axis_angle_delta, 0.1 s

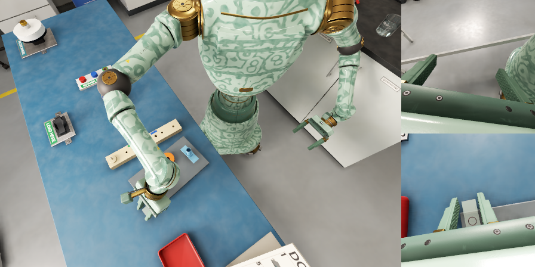R 645 -393 870, 38 -43 -82, -74 -67 0, 34. L 313 288 666, 39 -75 -53, -91 -25 -32, 110. Base. Camera 713 -192 1570, -44 -1 -90, 2 100 -3

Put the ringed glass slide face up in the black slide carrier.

right position: 0.0 0.0 0.0; gripper: 2.2
left position: 0.0 0.0 0.0
base: 0.0 0.0 0.0
